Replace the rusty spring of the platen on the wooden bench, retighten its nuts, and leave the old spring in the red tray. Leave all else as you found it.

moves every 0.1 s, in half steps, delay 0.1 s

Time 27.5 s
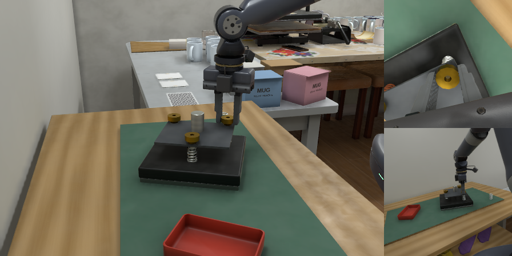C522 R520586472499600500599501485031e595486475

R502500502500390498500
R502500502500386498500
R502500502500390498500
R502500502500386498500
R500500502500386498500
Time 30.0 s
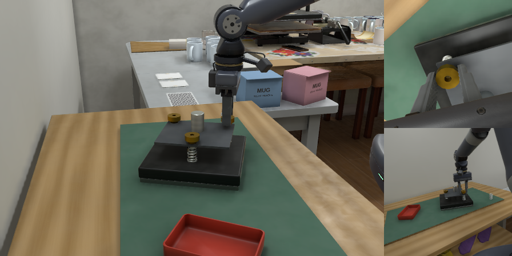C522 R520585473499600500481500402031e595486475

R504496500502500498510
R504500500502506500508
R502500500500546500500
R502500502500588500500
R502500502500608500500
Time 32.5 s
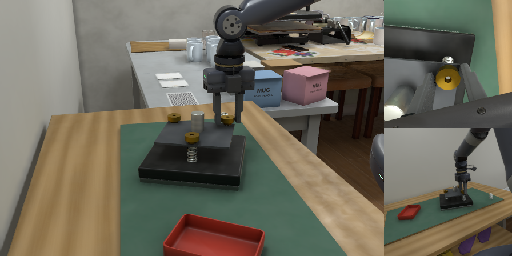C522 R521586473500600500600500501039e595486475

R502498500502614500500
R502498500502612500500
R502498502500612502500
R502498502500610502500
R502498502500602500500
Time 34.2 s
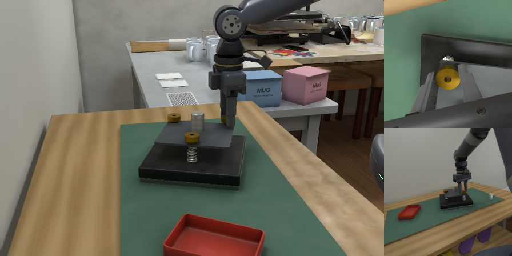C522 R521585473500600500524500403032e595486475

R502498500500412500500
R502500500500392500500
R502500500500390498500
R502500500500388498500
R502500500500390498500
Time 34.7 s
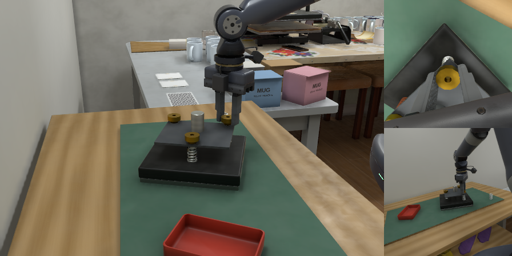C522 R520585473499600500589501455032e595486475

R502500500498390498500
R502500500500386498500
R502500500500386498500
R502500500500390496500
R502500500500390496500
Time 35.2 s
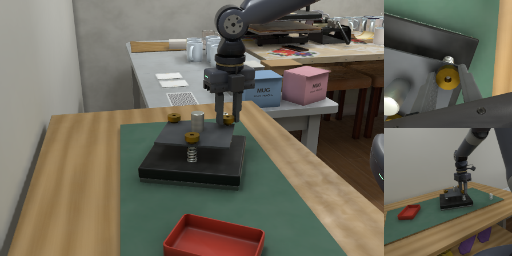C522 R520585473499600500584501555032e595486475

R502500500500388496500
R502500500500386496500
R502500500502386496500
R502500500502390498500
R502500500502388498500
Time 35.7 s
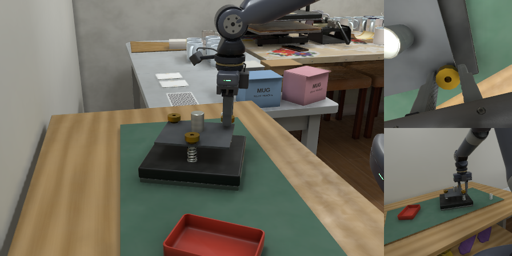C522 R520585473499600499494501600032e595486475

R502500500502390498500
R502500500502386498500
R502500500502388498500
R502500500502388498500
R502500500500388500500
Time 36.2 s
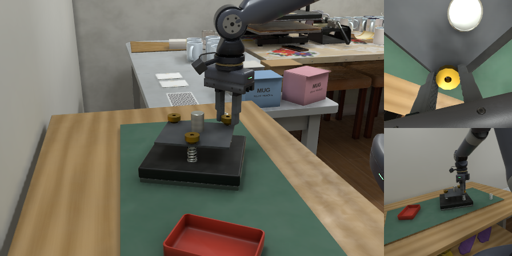C522 R521585473500600500411500546032e595486475

R502500500500388500500
R502500500500390498500
R502500500500390498500
R502502500500390498500
R502502502498388500500
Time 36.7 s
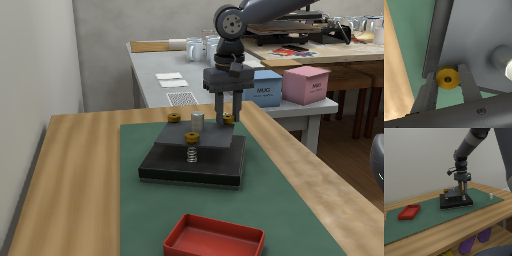C522 R521585472500600501416500445032e595486475

R502502502498390500500
R502500500500398500500
R502496500500434500500
R504494502
R502494502
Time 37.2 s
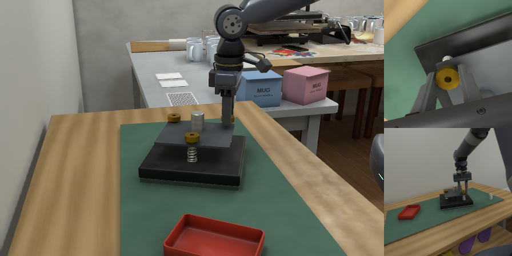C522 R521585472500600500482500402032e595486475

R502496500500500500500
hold
hold
R502484502500504500500
R502470502500512500500
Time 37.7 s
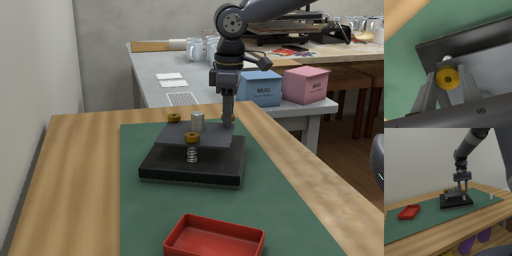C522 R521584472500600500482500402032e596486475

R508460497500542500500
R517456490500576500500
R530462481500596502500
R543472474500606502500
R551488469500606500500
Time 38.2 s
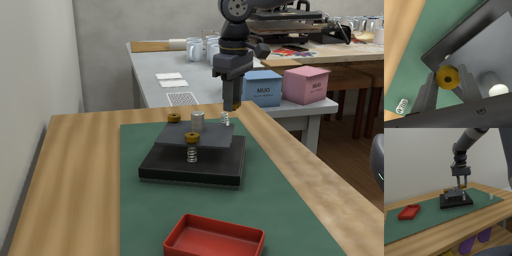C522 R525574469499600500429499429032e604481474

R554500467500608500500
R545518471500608500500
R537532478500610500500
R528542485500608500500
R521550488500608500500
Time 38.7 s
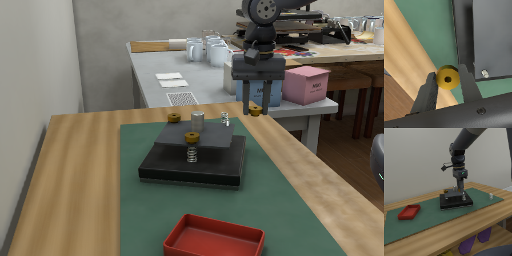C522 R537579462500600500402500522032e609479471

R515556492500608500500
R513560493500608502500
R510564497500608502500
R508566499500606502500
R504562498500598500500
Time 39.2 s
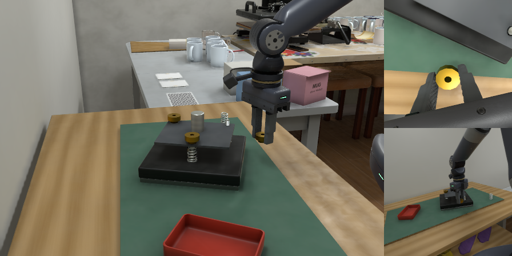C522 R540595460500600500467500594032e602482469

R504554500500582500500
R502542500500552502500
R502530502500522502500
R502514502
hold
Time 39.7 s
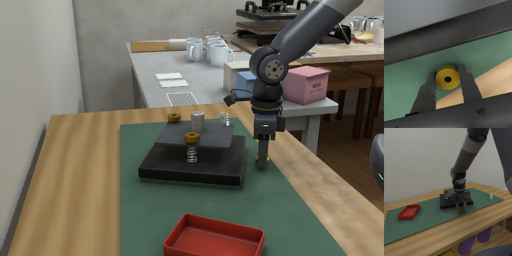C522 R540607459500600500518500598032e596486468

hold
R502504502500500500512
hold
hold
hold
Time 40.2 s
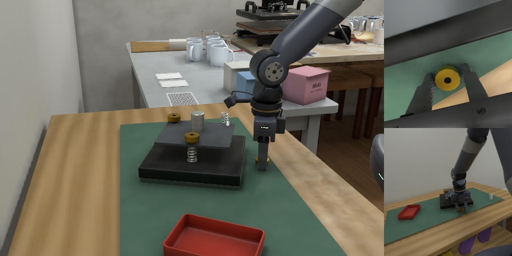C522 R540608460499600500518500598044e596486469

R500488500500508500500
R500470500500522500500
R500444502500544500500
R498420504500570500500
R493408505500586500500
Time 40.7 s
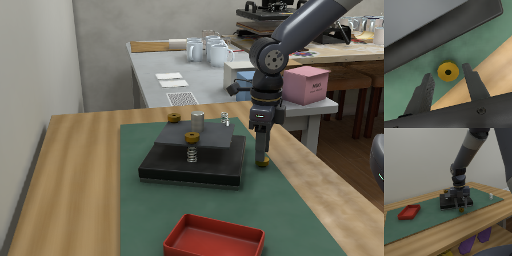C522 R540597460500600500548500588044e602482470

R485402507502594500500
R477412510502594500500
R469426513500592500500
R456444518500588502500
R446468520500576502500
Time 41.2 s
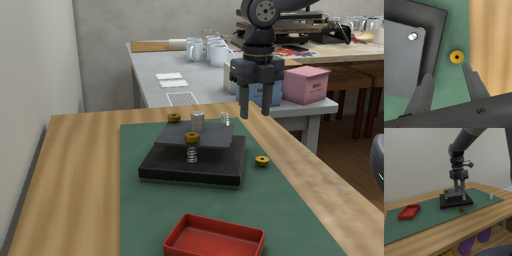C522 R532575462500600500598500521044e608479472

R433486527500574500500
R418496532500578500500
R408500535500582500500
R404500536500586502500
R408500535502584502500
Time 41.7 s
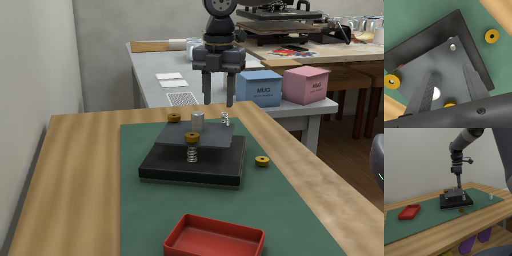C522 R509573471500600500585500448044e590490474

R410500535502584502500
R418504532502578502500
R435510525500568502500
R456518518500558502500
R479526510500546502500
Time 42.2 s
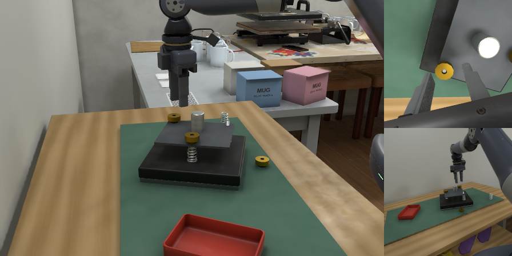C522 R489576478500600500533500406044e573506477

R492522503502530502500
R498510502
R502500500500502502500
hold
R502498502500500500500
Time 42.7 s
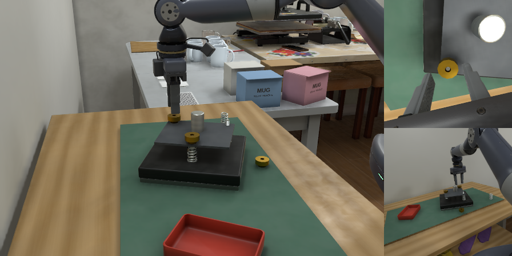C522 R488579478499600500520500402044e572508477

hold
hold
R504510500
R504524500
R502530500
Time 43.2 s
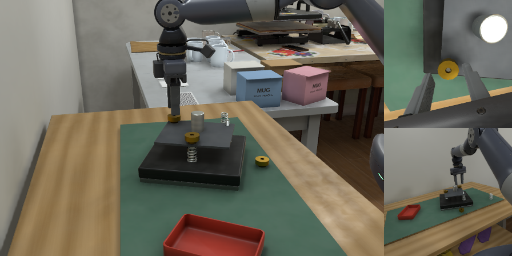C522 R488582478500600500520500402044e571508477

R502528500
R504516500
R502504500
hold
hold
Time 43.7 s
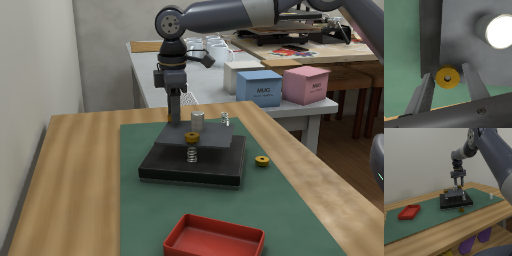C522 R488586478500600500520500402044e571509477

R504498502500500500460
R504498502500500500460
R502498502500500500460
hold
R502498500500492500500
R502498500498454500500
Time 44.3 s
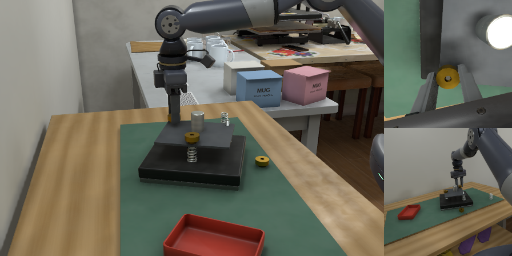C522 R488586478500600500522500402031e571509477

R502498500498412500500
R502498500498392498500
R502498500498390498500
R502498500498388498500
R502498500498390498500
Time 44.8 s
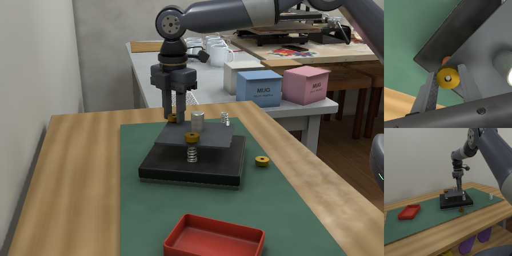C522 R488586478499600501587501451031e571509477

R502498500498388496500
R502498500500388496500
R502498500500390496500
R502498500500388496500
R502498500500388496500
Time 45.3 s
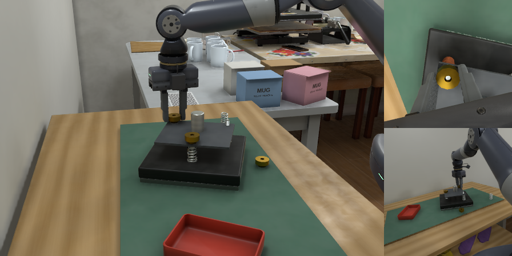C522 R488586478499600500587501550031e571509477

R502500500500386496500
R502500500502390498500
R504500500502390498500
R504500500502388498500
R504500500502388498500
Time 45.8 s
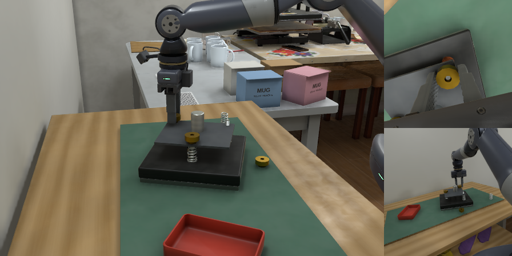C522 R488586478499600499500501600031e571509477

R504500500502386498500
R502500500502388498500
R502500500502388498500
R502500500500388498500
R502500502500388500500
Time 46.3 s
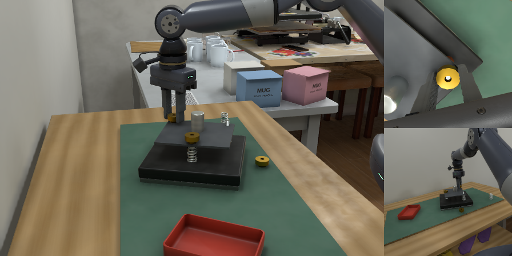C522 R488586478500600500413500550031e571509477

R502500502500388498500
R502500502500390498500
R502500500500390498500
R502500500500388498500
R502500502500388498500
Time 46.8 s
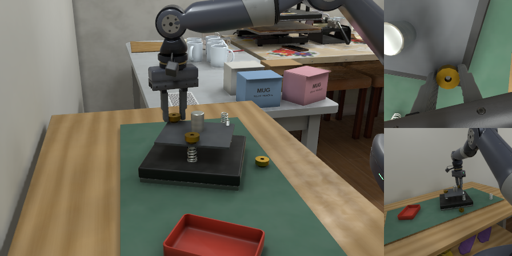C522 R488585478499600500419499441031e571509477

R502500502500388498500
R502500502500398498500
R502500500500434498500
hold
hold
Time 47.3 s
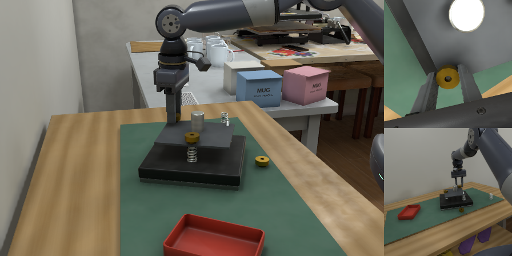C522 R488585478499600500477499403031e571509477

hold
R502500500502500498510
R502500500502500498508
hold
R502498502
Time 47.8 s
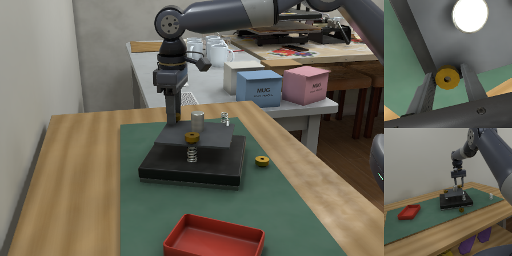C522 R488586478500600500478500402039e571509477

R502498502500526502500
R502498502500570502500
R504498502500600500500
R502498500500610500500
R502498500502612502500
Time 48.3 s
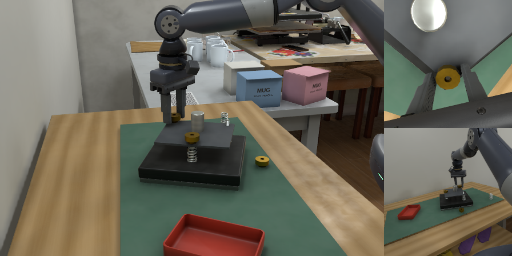C522 R488586478500600500423500437039e571509477

R502498500502610502500
R504498500500612500500
R502498502500612500500
R502498502500610502500
R502498500500610502500
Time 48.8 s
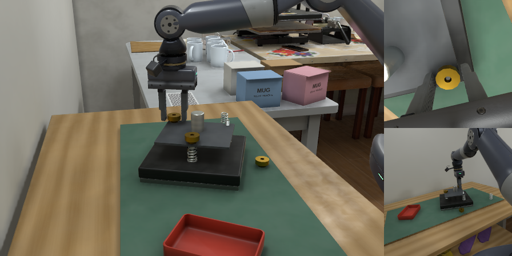C522 R488586478500600500406500535039e571509477

R504498500500610500500
R502500502500612500500
R502498502502612500500
R502498500502610502500
R502498500500612502500
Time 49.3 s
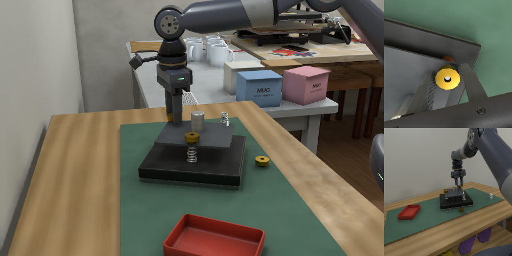C522 R488586478500600501482499598039e571509477

R502498502500612502500
R502498502500610500500
R504498500500610500500
R504498500500614502500
R502498500502610502500
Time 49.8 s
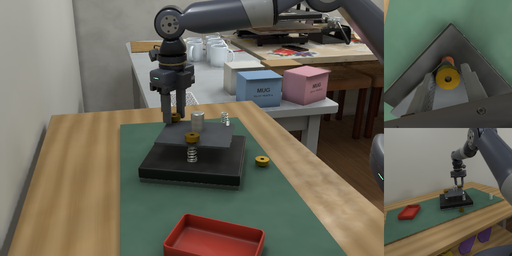C522 R488586478500600500583500555039e571509477

R502498500500612500500
R502500500500610500500
R502498502502612502500
R502498500502612502500
R502498500500610502500
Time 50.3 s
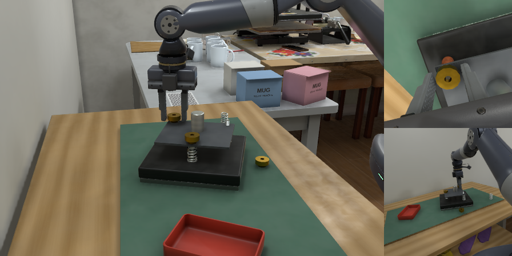C522 R488586478500600500594500465039e571509477

R502498502500610502500
R502498502500610502500
R502498500500612500500
R504498500500586500500
R502498502500542500500
